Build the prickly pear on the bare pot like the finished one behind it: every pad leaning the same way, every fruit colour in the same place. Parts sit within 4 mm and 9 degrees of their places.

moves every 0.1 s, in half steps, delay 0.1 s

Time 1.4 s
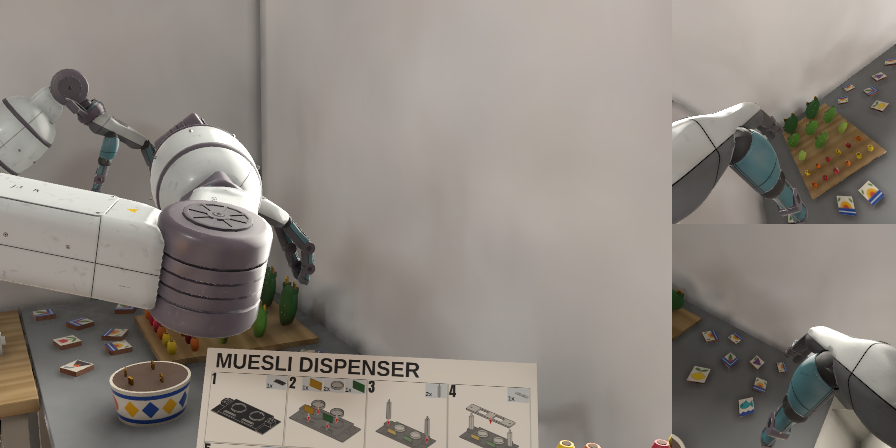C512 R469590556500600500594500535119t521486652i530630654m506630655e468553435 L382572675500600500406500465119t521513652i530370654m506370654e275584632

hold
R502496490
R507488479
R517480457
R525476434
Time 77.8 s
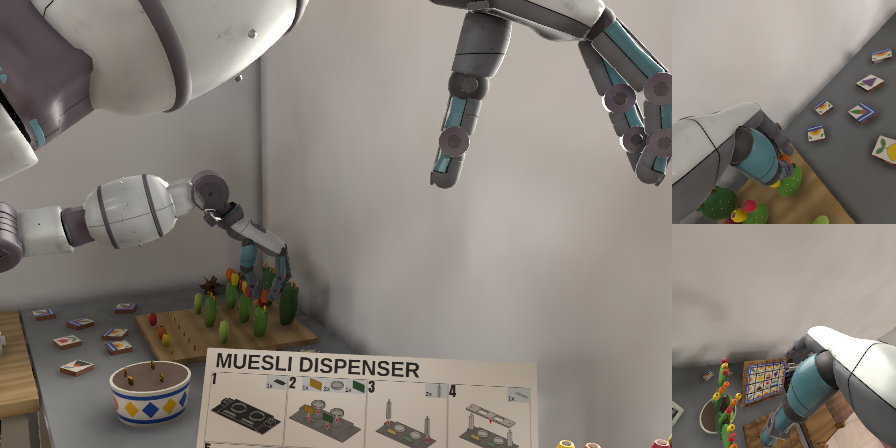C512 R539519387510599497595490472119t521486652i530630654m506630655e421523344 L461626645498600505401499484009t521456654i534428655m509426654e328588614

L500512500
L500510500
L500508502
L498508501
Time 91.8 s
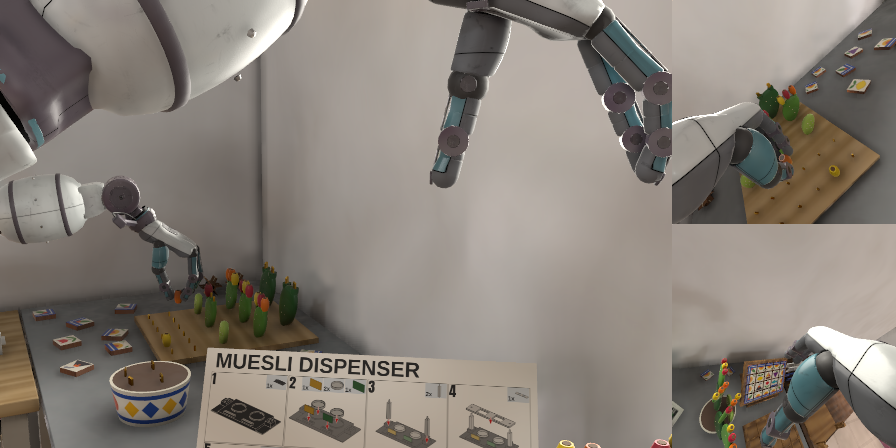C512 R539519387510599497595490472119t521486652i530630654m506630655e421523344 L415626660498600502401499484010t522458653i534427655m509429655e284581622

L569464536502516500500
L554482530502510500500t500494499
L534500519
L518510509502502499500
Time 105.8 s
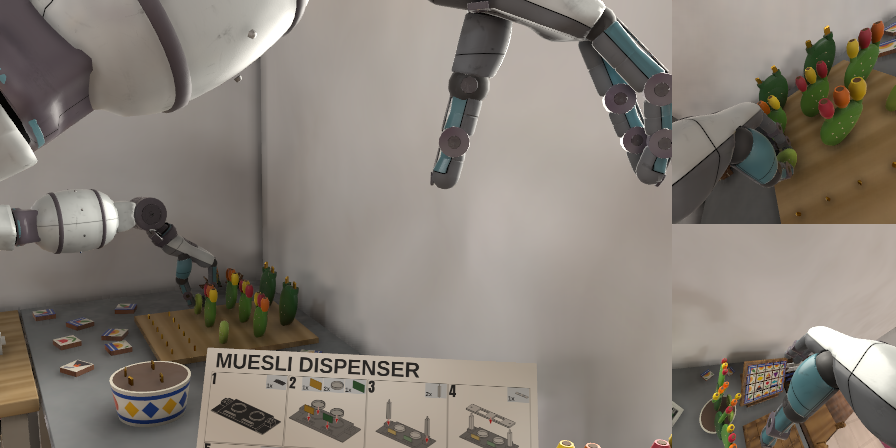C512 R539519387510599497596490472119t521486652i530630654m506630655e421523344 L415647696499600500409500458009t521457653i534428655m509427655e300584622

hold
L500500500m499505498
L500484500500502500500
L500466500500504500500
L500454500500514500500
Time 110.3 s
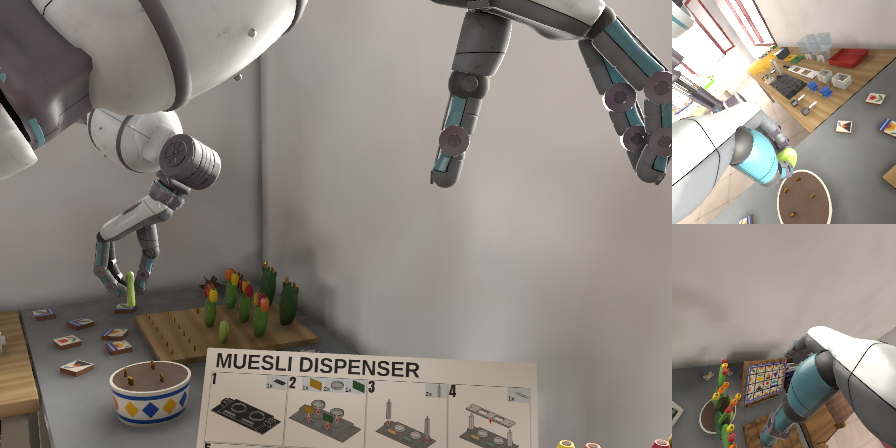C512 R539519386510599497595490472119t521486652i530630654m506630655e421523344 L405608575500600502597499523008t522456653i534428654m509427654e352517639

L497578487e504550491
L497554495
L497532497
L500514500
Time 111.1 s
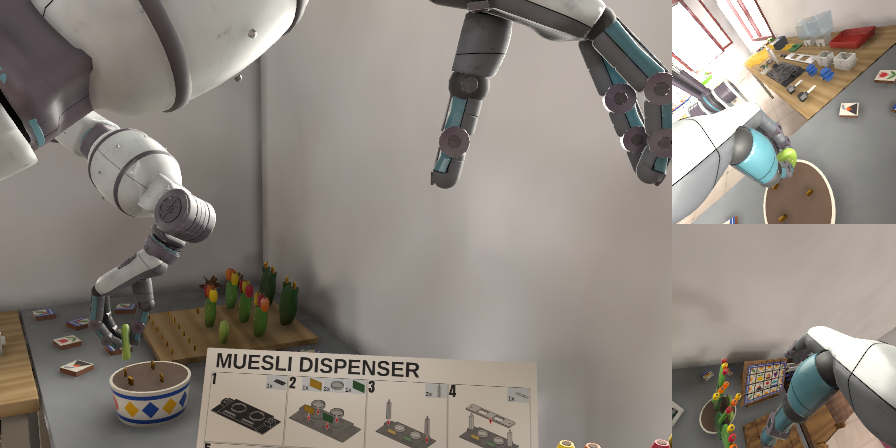C512 R539519387510599497596490472119t521486652i530630654m506630655e421523344 L404625572501600501597499523008t522456653i534428654m509427654e354525637

hold
L501508494499504504500
L503514488499506506500
L502514490499506506500
L503510497501502502500
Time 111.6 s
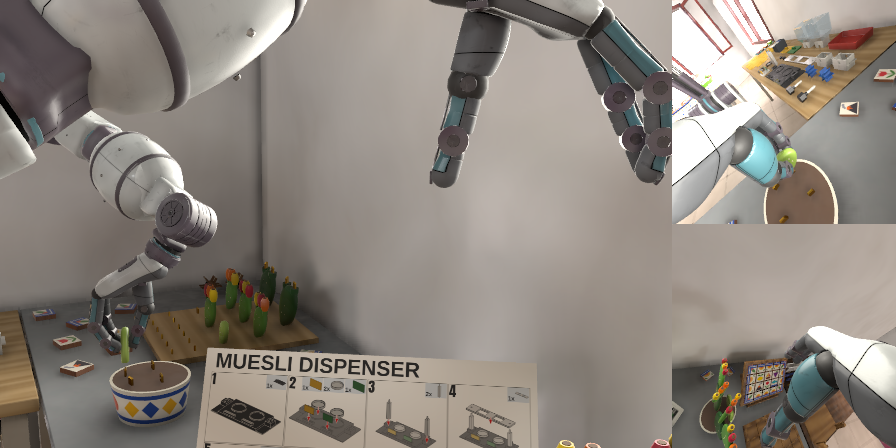C512 R539519387510599497595490472119t521486652i530630654m506630655e421523344 L404627571498600501598502520008t522456653i534428654m509427654e357527635

L500508500
L498508500
L496510499
L497512497
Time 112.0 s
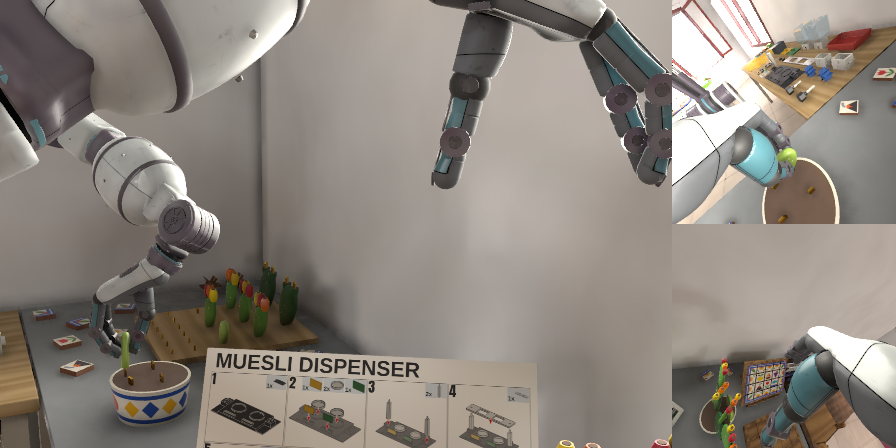C512 R539519387510599497595490472119t521486652i530630654m506630655e421523344 L404628570497600501598502520008t522456653i534428654m509427654e357528635

L499516498
L500518500
L500516500
L500512500
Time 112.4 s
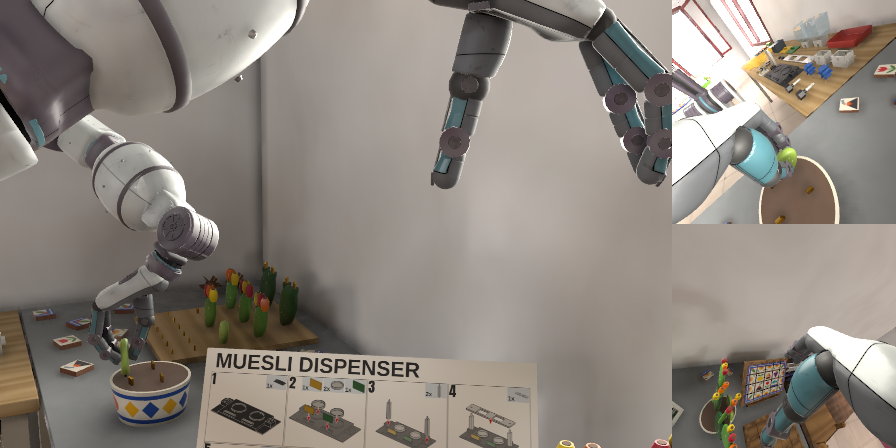C512 R539519387510599497596490472119t521486652i530630654m506630655e421523344 L404632570497600501598502520008t522456653i534428654m509428654e357530634

hold
hold
hold
hold
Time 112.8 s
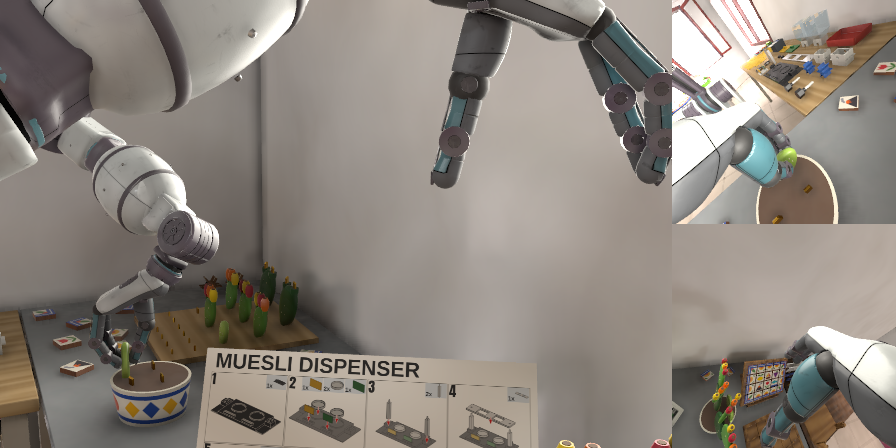C512 R539519387510599497595490472119t521486652i530630654m506630655e421523344 L404633570498600501598502520008t522457653i534428654m509428654e358530634

hold
hold
L498504501t501495498i499503499m500501499
Lt500499500i500499500m500499500
Lt500501500
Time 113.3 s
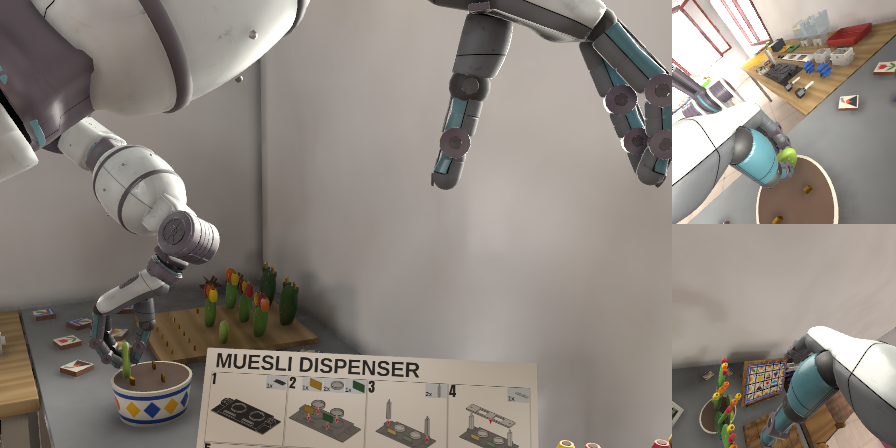C512 R539519387510599497596490472119t521486652i530630654m506630655e421523344 L404633570498600501598502520009t522458653i534428654m509428654e358530634

hold
L500500500i500498500m500498500
L500496500t501500499m500498500
L498490500t501503499i500495500m500495500
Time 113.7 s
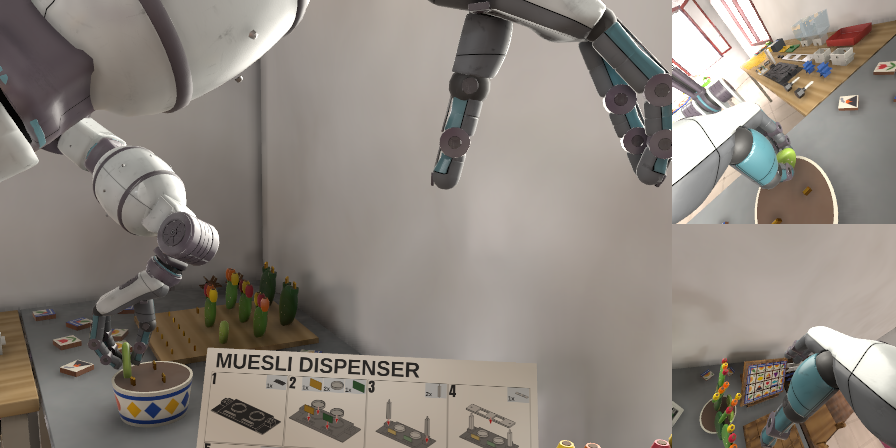C512 R539519387510599497596490472119t521486652i530630654m506630655e421523344 L404633570497600501598502520013t521460654i534426654m509427654e358530634

L498482500t500508499i500492500m500492500e499486504
L500470500t500510500i500491501m500491501e499480506
L500460500500496500500t500507500i500494500e492478508
L500458502498488500500t500502500e483480512
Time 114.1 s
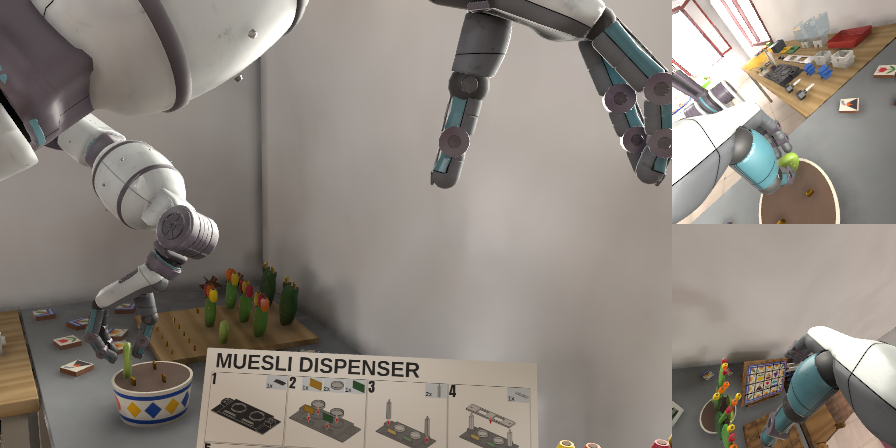C512 R539519387510599497595490472119t521486652i530630654m506630655e421523344 L404628570498600501598502520030t522468653i534418655m509418654e357527635

L501460504498478500500
L500470506500466500500m500499500
L500478510500454500500
L499482512498444500500
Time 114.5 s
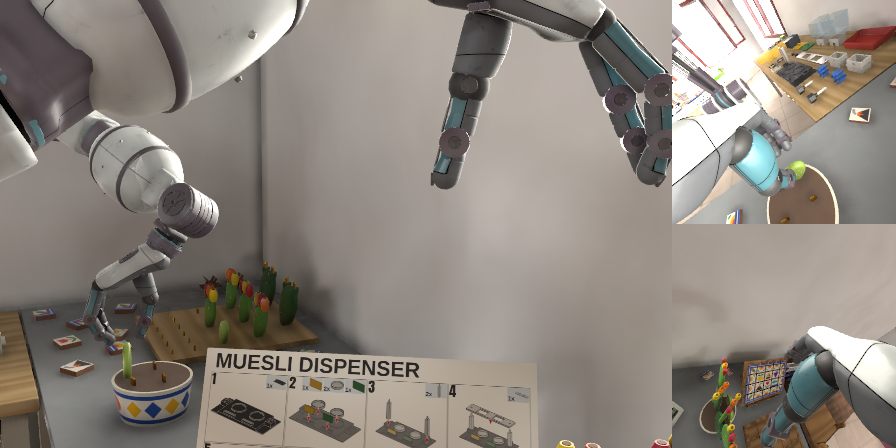C512 R539519387510599497596490472119t521486652i530630654m506630655e421523344 L404620571498600501592502539032t522469653i534416654m509416655e350524639

L501484515498438500500t500500501e436490525
L501486515499434498500e432488526
L502488517499432498500e426490525
L500492516499432498500e422494522
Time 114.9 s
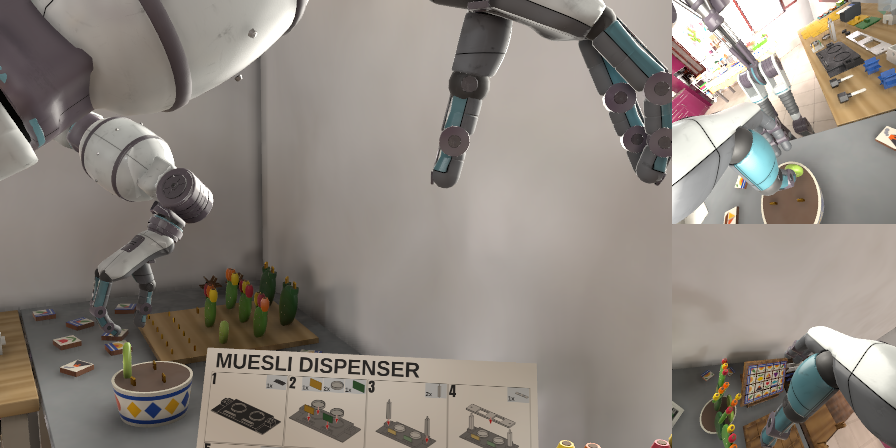C512 R539519387510599497595490472119t521486652i530630654m506630655e421523344 L404617574498600500564501577032t522469653i534416654m509416655e336522644

L504490517499430498500e419492519
L503494519499430498500e420492515
L505496522499432498500e420490513
L507496522499432498500e423488512
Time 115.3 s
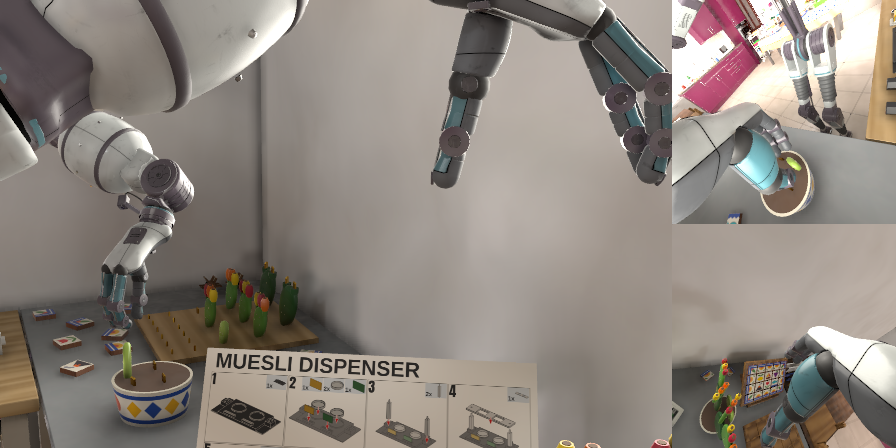C512 R539519387510599497596490472119t521486652i530630654m506630655e421523344 L405615578499600499518501598032t522469654i534416654m509416655e319520648

L506500524499432498500e426488508
L509502529500432498500
L515500532501432496500
L519506540501432496500
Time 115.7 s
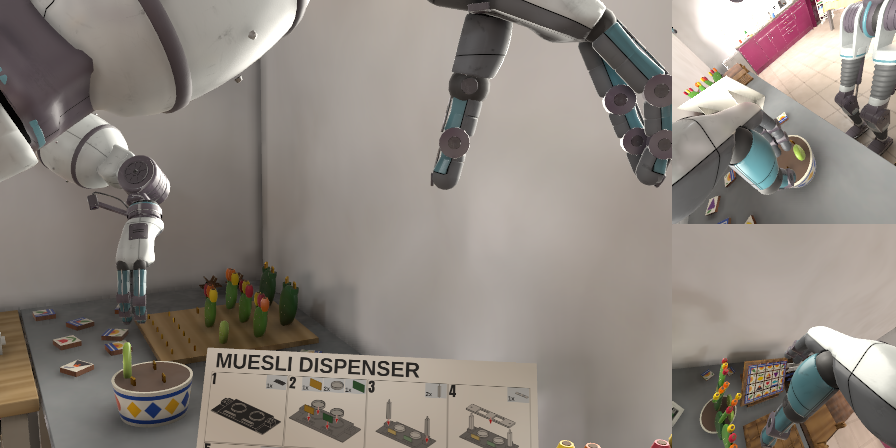C512 R539519387510599497595490472119t521486652i530630654m506630655e421522344 L408615583499600499467500595032t522469654i534416654m509416655e305518649

L523510549500432498500
L532516562500432498500
L538522571501436496500e484492500
L542524580501440496500
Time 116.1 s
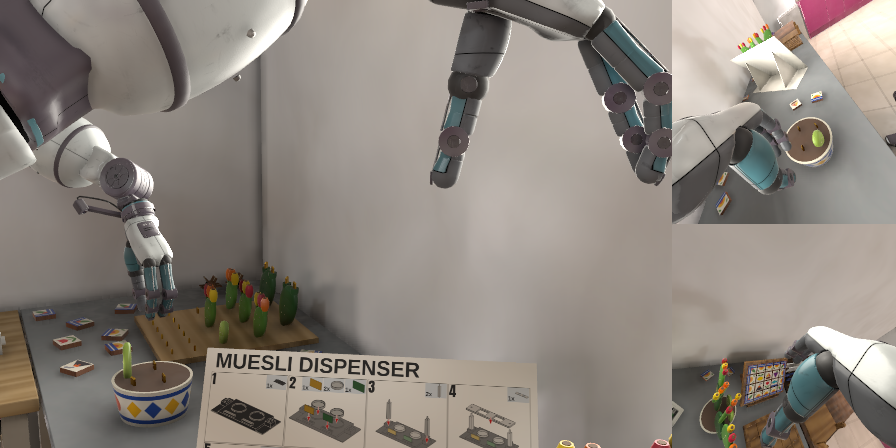C512 R539519387510599497595490472119t521486652i530630654m506630655e421523344 L413618594500600499426500567032t522469654i534416654m509416655e299517649

L543524585502442499500
L542526587502444499500
L540526586502446499500
L536526585502448499500
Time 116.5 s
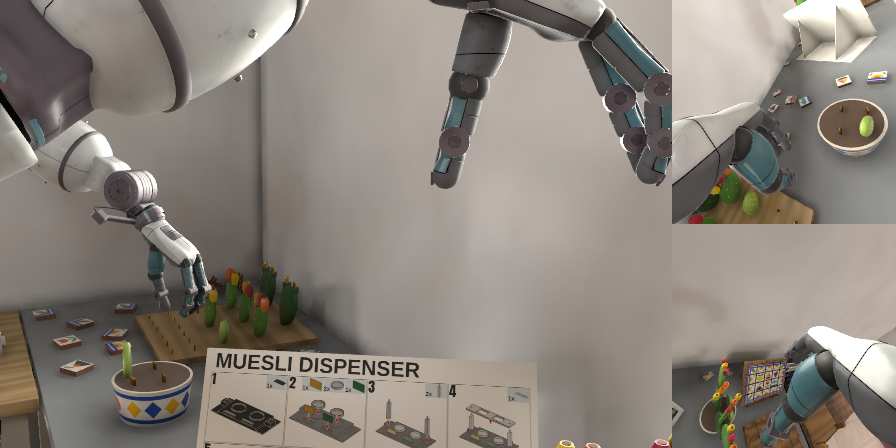C512 R539519387510599497595490472119t521486652i530630654m506630655e421523344 L423623612500600499405500530032t522469654i534416654m509416655e300518649

L536526585502448499500
L538528588502446499500
L539530590504444499500
L536532585504446499500
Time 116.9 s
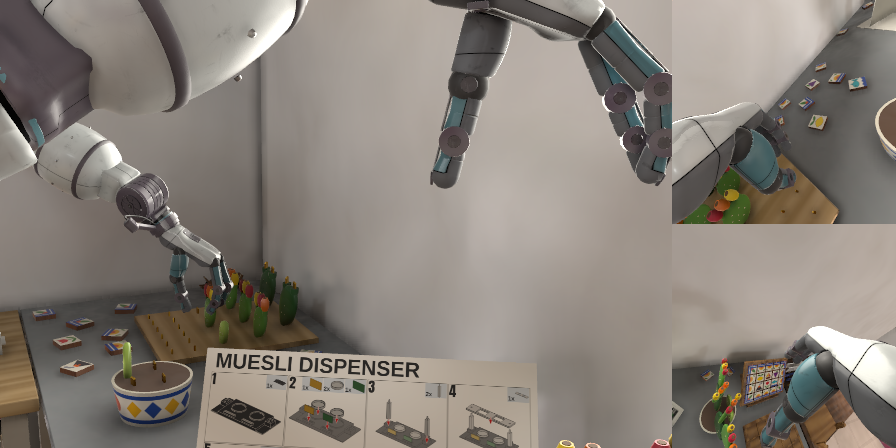C512 R539519387510599497595490472119t521486652i530630654m506630655e421523344 L431628630499600499400499491032t522469654i534416654m509416655e305523649

L531530574502452499500
L521528555502466499500e528518497
L512524534504478499500
L506516518504488499500
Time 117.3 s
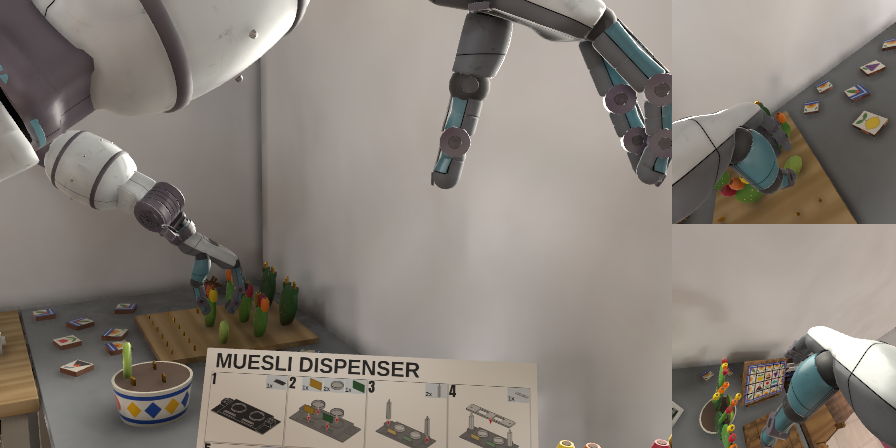C512 R539519387510599497595490472119t521486652i530630654m506630655e421523344 L437635644500600499408499461032t522469654i534416654m509416655e311527648

L504506507
hold
hold
hold
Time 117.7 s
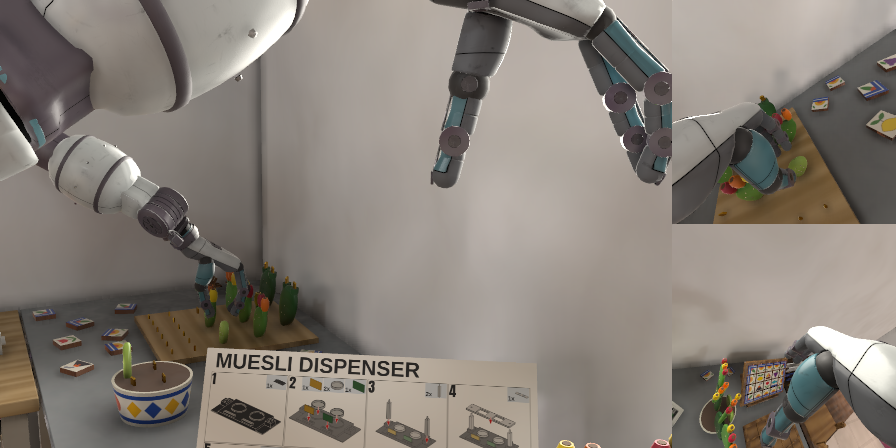C512 R539519387510599497595490472119t521486652i530630654m506630655e421523344 L437636646500600501409500458032t522469654i534416654m509416655e311528648

hold
hold
L502514499t500495500i500503501m500504500
L503530497498500501500t500494500i500504501m500506500
L503542497t500494500i500505500
